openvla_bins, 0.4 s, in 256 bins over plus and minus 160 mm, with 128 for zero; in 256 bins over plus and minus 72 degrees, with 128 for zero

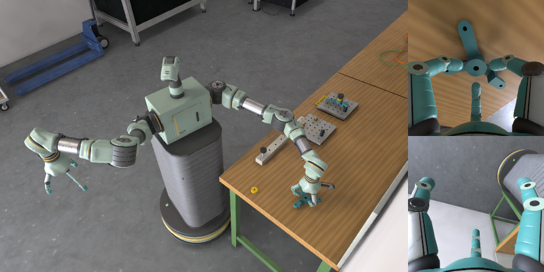R -542 180 1163, 8 69 72, 84 -44 32, 142, tips 0 -82 147, 71 41 147, -71 41 147. L 487 289 1377, 9 69 72, 21 69 -69, 50, tips 0 33 134, 28 -16 134, -29 -16 134. Base. Camera 1264, -8 -69 -72

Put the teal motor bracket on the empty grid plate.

128 128 128 128 128 128 255 128 128 128 128 128 128 128 128 128 129 136 137 128 128 128 90 128 128 128 128 128 128 128 128 128 128 128 128
